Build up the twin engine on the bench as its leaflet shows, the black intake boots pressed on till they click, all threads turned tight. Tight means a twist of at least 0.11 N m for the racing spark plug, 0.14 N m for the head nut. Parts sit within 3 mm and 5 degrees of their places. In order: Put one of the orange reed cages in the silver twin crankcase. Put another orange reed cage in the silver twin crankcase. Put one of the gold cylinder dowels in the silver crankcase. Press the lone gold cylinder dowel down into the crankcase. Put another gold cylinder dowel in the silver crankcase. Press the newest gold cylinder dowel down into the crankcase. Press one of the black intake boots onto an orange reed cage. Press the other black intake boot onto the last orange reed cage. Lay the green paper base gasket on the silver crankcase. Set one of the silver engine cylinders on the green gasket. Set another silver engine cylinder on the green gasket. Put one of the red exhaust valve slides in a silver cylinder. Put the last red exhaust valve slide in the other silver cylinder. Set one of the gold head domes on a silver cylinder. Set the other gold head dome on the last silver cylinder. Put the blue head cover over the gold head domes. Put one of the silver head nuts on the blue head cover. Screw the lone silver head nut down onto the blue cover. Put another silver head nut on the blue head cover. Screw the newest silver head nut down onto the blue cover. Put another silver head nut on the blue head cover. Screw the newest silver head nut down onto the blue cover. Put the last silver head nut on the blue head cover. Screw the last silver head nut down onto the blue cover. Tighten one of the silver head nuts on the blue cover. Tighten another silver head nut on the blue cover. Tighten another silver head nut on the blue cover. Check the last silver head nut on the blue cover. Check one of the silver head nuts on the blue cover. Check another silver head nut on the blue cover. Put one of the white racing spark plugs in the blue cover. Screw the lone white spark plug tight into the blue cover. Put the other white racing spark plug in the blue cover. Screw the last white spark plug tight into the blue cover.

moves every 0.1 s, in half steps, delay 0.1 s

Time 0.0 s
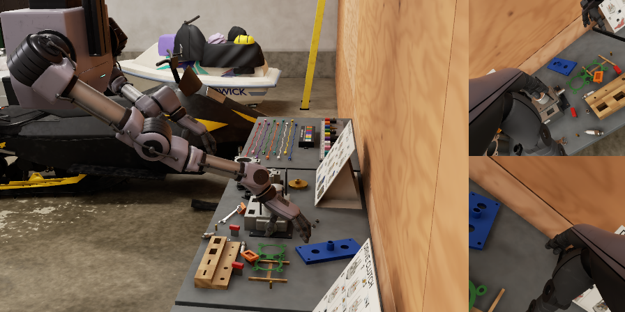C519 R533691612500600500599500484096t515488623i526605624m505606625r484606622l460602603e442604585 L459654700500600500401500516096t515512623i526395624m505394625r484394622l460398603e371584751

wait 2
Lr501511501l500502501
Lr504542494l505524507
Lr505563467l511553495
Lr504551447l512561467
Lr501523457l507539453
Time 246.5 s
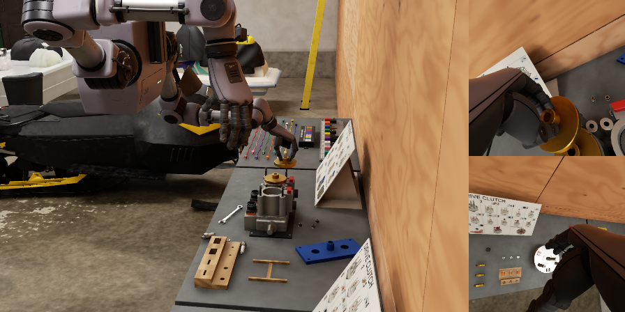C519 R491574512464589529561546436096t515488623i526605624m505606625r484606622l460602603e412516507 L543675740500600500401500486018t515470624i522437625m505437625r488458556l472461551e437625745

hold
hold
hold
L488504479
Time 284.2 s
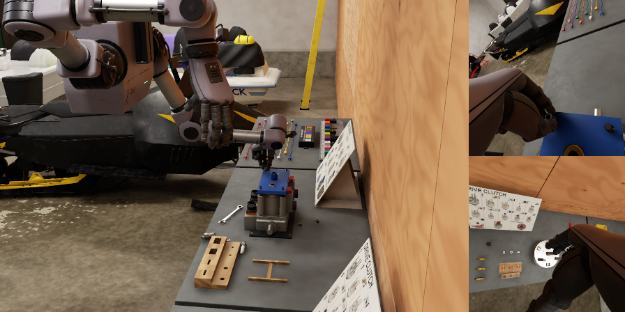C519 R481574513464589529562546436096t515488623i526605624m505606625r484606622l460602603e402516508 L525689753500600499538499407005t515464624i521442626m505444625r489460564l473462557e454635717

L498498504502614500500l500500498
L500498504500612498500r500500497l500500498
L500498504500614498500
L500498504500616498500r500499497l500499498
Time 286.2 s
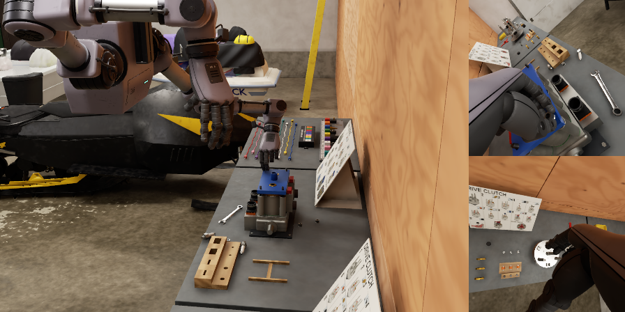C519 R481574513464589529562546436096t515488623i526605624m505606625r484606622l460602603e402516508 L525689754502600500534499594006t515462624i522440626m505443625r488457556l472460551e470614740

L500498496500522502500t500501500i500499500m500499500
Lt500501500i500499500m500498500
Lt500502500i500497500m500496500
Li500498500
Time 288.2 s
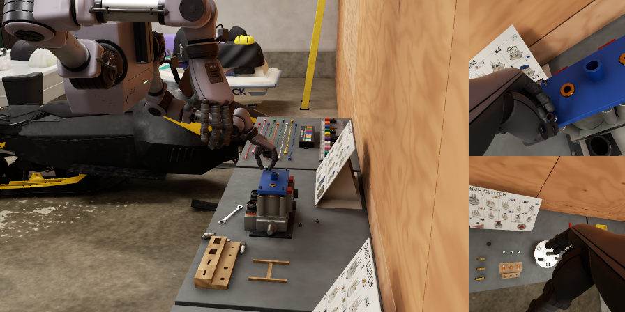C519 R481574513464589529562546436096t515488623i526605624m505606625r484606622l460602603e402516508 L524689753499600500402499481015t515468624i522437625m505438625r489460565l473462559e421624748

L502500500502386498500
L502500498502386500500
L502498500502386500500
L502498500502384500500
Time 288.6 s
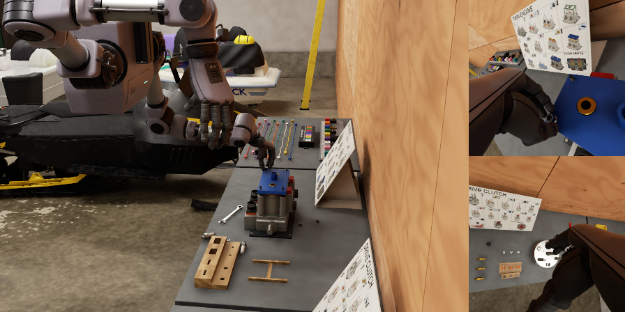C519 R481574513464589529562546436096t515488623i526605624m505606625r484606622l460602603e402516508 L525689753500600499437499422016t515468624i522437625m505438625r489460566l473462559e427634733

L500500500502386502500
L500500498502384502500
L502498498500386502500t500499500i500501500m500501500
L502498500500386502500t500501500i500505500m500504500
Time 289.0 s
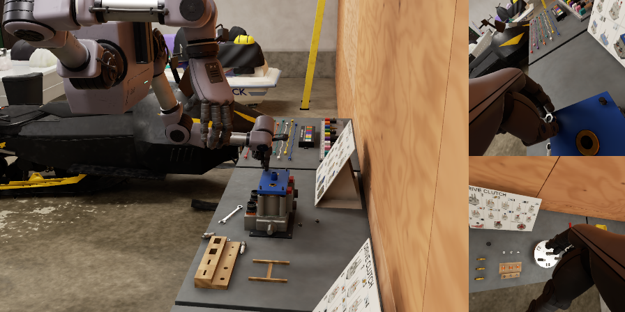C519 R481574513464589529562546436096t515488623i526605624m505606625r484606622l460602603e402516508 L525689753501600499527499404016t515468624i522437625m505438625r489460566l473462559e453635717

L502498500500392502500t500501500
L500498500500424504500t500501500i500505500m500505500
L498498500500472504500i500502500m500499500
L498500500500534502500t500495499i500502499m500502499
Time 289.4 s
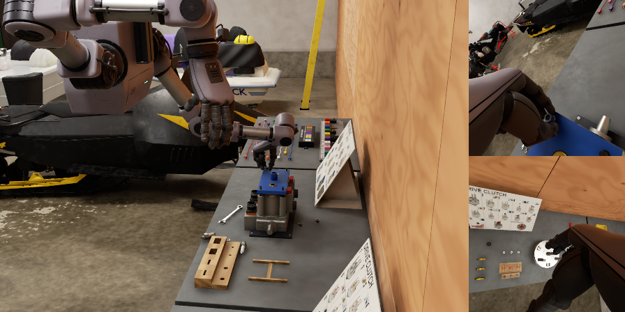C519 R481574514464589529562546436096t515488623i526605624m505606625r484606622l460602603e402516508 L525689754500600500579500438012t515469624i521442626m505442625r489460566l473462559e467628716

L500500498500586500500t501490498i500504498m500503498r500500497l500500498
L498502498500608500500t501486496i500506497m500506497
L498500500500612498500r500500497l500500497
L498500500502614498500i499506498m500506498r500500497
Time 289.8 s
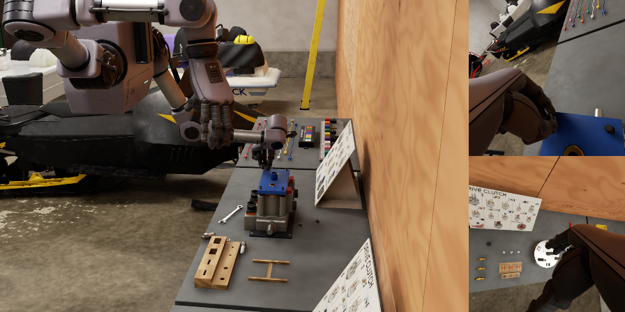C519 R481574513464589529562546436096t515488623i526605624m505606625r484606622l460602603e402516508 L525689753500600499539500408006t516464623i521443625m505443624r489460564l473462558e454634717

L498500502502612498500l500500498
L498500502500614500500r500500497l500500498
L498500502500616500500m500505498r500500497l500500498
L498500502500616498500
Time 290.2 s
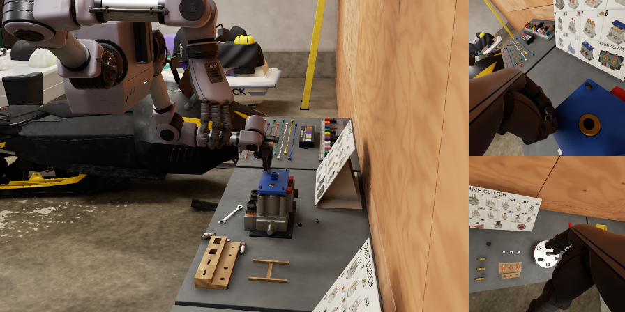C519 R481574513464589529562546436096t515488623i526605624m505606625r484606622l460602603e402516508 L525689753499600500459500409005t516465623i521444624m505444624r489460561l473462555e433636727

L498500502498614498500t499489496m500504498r500499497l500499498
L498500504498608500500
L500500504498606500500
L500498504498596498500r500499499l500499498
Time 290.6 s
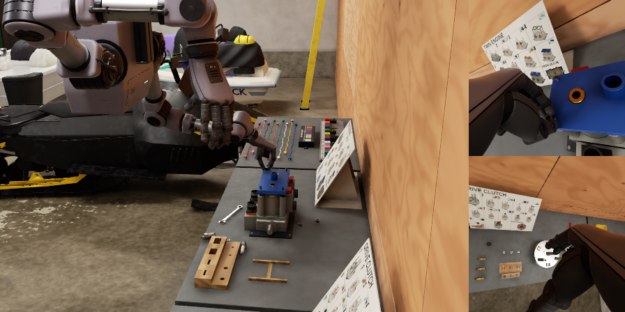C519 R481574513464589529562546436096t515488623i526605624m505606625r484606622l460602603e402516508 L525689753499600501402499478005t516464623i521444624m505444624r488459557l473461553e421622750

L500498504498590498500
L500500504498584500500
L500500506500586500500
L502500506500586500500
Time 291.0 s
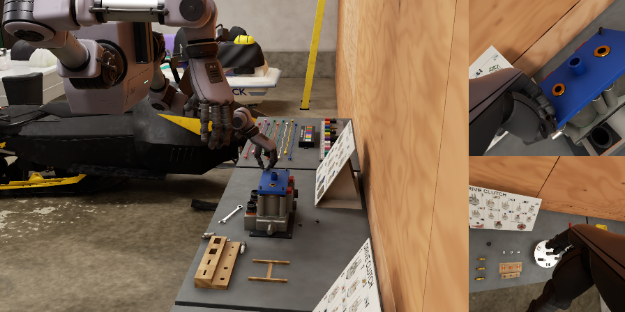C519 R481574513464589529562546436096t515488623i526605624m505606625r484606622l460602603e402516508 L524689753499600501407499536005t516464623i521444624m505444624r488458556l472461551e426614759

L502498506498594502500
L504498504498606502500
L504498504498612500500t498491497r500499500l500499500
L504498504498614500500
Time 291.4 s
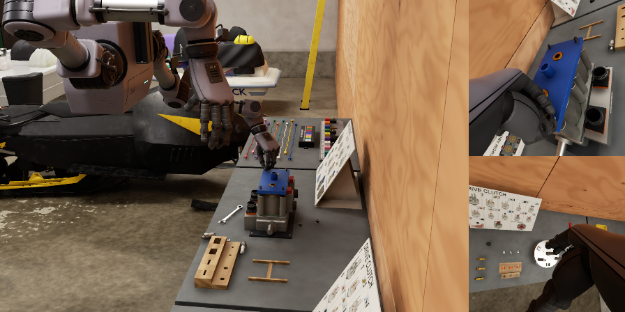C519 R481574513464589529562546436096t515488623i526605624m505606625r484606622l460602603e402516508 L524689753500600501451499587005t516464623i521443625m505443624r488458556l472461551e442614756

L504498502500616502500t499496499i500503499m500503499
L504498502500616502500t500501500i500501500m500501500r500501500l500501500
L504498498500594502500i500500499m500500499
L502496496500552504500t500502500i500500499m500500499
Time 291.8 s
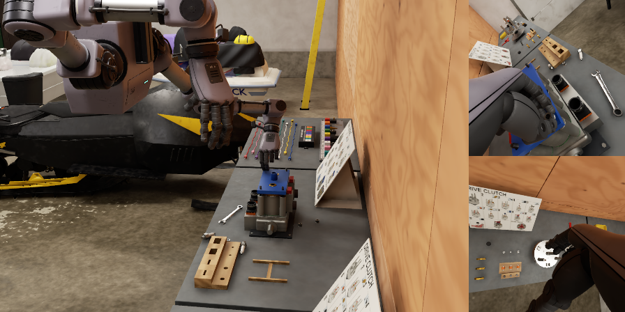C519 R481574513464589529562546436096t515488623i526605624m505606625r484606622l460602603e402516508 L525689754501600500540500592007t516464623i521441625m505442625r488457556l472460551e475612736

L500500498502498502500t500501500m500499500
L502500500502438502500
L496500504500400502500i500501500
L498498502498386500500
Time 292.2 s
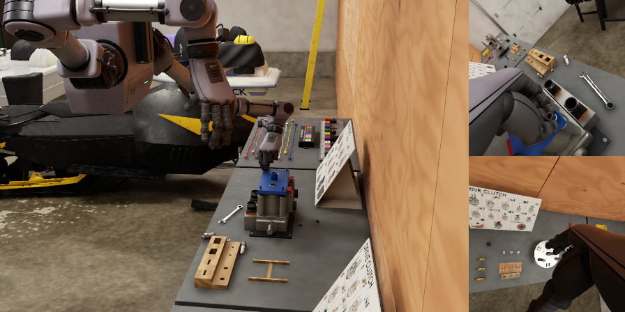C519 R481574513464589529562546436096t515488623i526605624m505606625r484606622l460602603e402516508 L525689754500600501526499597010t516466623i522440625m505441625r488458556l472461551e465615743

L500498500498384498500
L502498498498384498500t500499500
L500498498498390498500i500503500
L500498498498400498500
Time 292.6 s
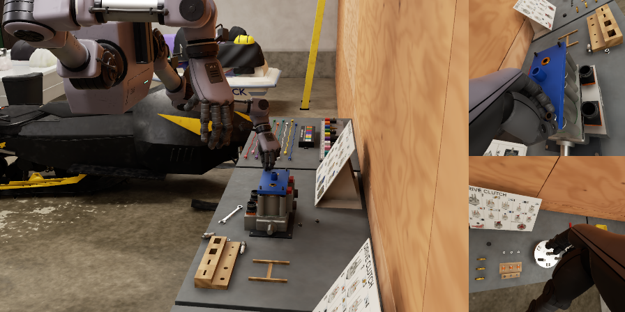C519 R481574513464589529562546436096t515488623i526605624m505606625r484606622l460602603e402516508 L525689754499600502454498589010t516466623i522439625m505441625r488458556l472461551e444614755

L502498498498408498500
L502498500498412496500i500502499
L500500500500414496500
L500500498500414498500i500502498
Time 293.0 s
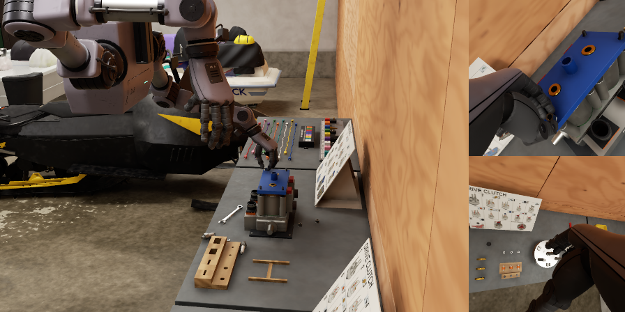C519 R481574514464589529562546436096t515488623i526605624m505606625r484606622l460602603e402516508 L525689754499600500408499539010t516466623i522440625m505441625r488458556l472461551e427614759

L502500498500408498500i500502499
L502500500502402498500t501498499
L502500500502394500500t501497499
L502500500502386500500t501497499
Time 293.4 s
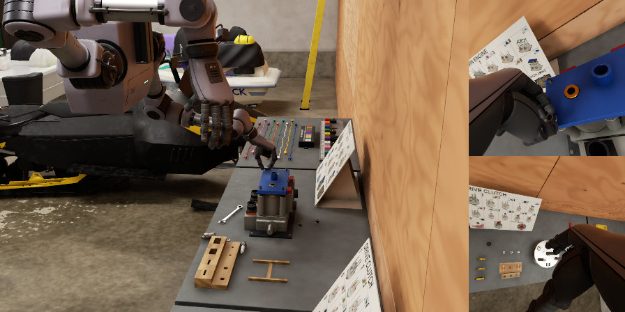C519 R481574514464589529562546436096t515488623i526605624m505606625r484606622l460602603e402516508 L525689753500600499403499475010t516466623i521441624m505441625r488458556l472461551e421624748

L502502502502386500500
L500502502502384502500t501497499
L502500500500382502500t501496499
L502500500500386502500t501495499
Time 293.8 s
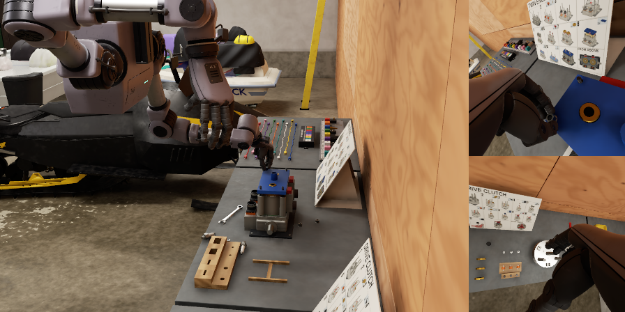C519 R481574513464589529562546436096t515488623i526605624m505606625r484606622l460602603e402516508 L524689753501600499454500411010t516467623i521442624m505441625r488458556l472461551e430636729

L502500500500388502500
L502500500500384504500t500501501i500499501r500502510l501502508
L500498500500384504500t499503501i500502501m500504500
L500498500500390504500t499504501i500497501
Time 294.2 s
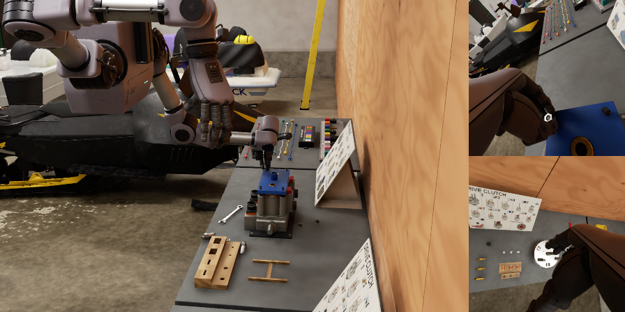C519 R481574513464589529562546436096t515488623i526605624m505606625r484606622l460602603e402516508 L525689753502600499534499406009t516466623i521442624m505441625r488459558l473462553e452635717

L498498498500424504500m500502500
L500498498498458504500t500495499i500502499m500500499
Lt501489497i499506498m500503497r500500497l500499498
Lt501485496i499508498m500505497l500500497
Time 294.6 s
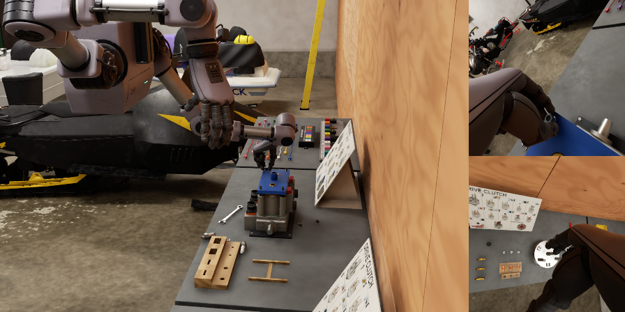C519 R481574514464589529562546436096t515488623i526605624m505606625r484606622l460602603e402516508 L525689753501600500580500440012t515469624i522440625m505443625r489460566l473463559e467628716

Lt501492498i500504499m500503499r500500497
Lr500500497l500500498
Lm500503499l500500498
Lt500492498i500505499m500504499r500500497l500500498
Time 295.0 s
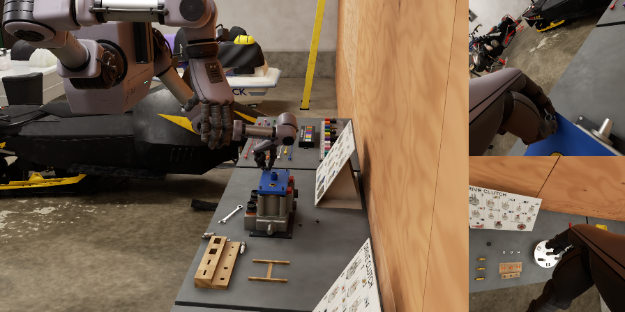C519 R481574513464589529562546436096t515488623i526605624m505606625r484606622l460602603e402516508 L525689753500600500580500441007t515465624i521443625m505443625r489460562l473463556e468628716

L500500500500520500500r500499497l500500498
L500500500500564500500
L498502500500598500500m500504498r500499497l500499498
L498500500500612500500t501490497m500505498r500499498
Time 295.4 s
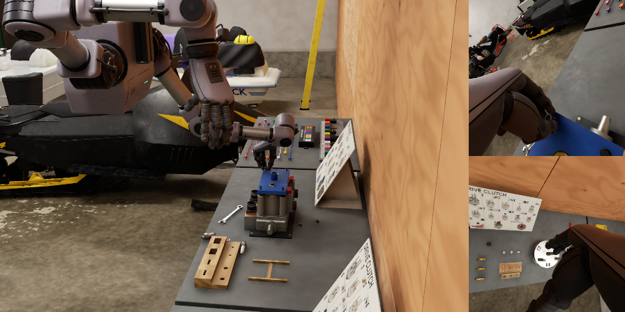C519 R481574513464589529562546436096t515488623i526605624m505606625r484606622l460602603e402516508 L525689753500600500567500425007t515465624i521443625m505444625r488459559l473463554e463631716

L498500500500612498500t501488497i500506498
L498500500500614498500t501487496m500505498r500499499l500499499
L498500502500616498500r500499499
L498500502500612498500t501487495i499507497l500499499
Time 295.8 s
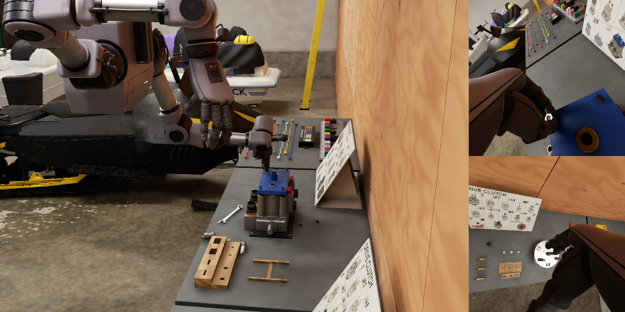C519 R481574513464589529562546436096t515488623i526605624m505606625r484606622l460602603e402516508 L525689753500600500489500401006t515465624i521443625m505444625r488458556l473462552e440637721

L498500502500612498500l500499499
L500500502500616500500
L500500502500612500500
L500500502498608498500
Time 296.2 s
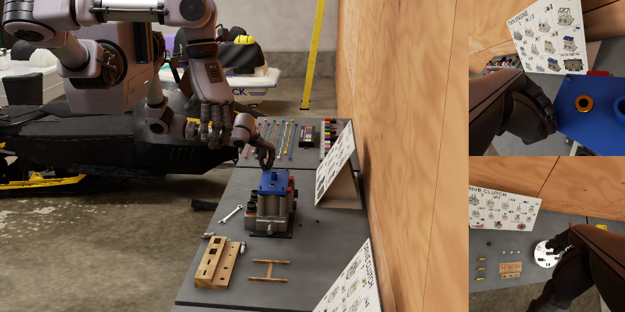C519 R481574513464589529562546436096t515488623i526605624m505606625r484606622l460602603e402516508 L525689753499600501419499441006t515465624i521443625m505445625r488457556l472460551e424631738

L500500504498600498500
L500500504498592500500
L500500504498588500500
L500500504498586500500
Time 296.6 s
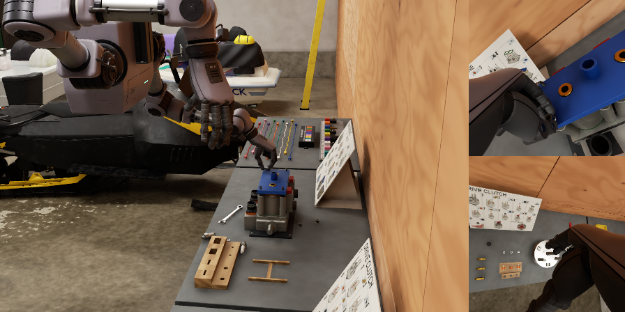C519 R481574513464589529562546436096t515488623i526605624m505606625r484606622l460602603e402516508 L525689753499600501401499512006t515465624i521443625m505445625r488457556l472460551e423618755

L500500504498584500500
L502498504498588502500
L502498504498596502500
L502498502498608502500
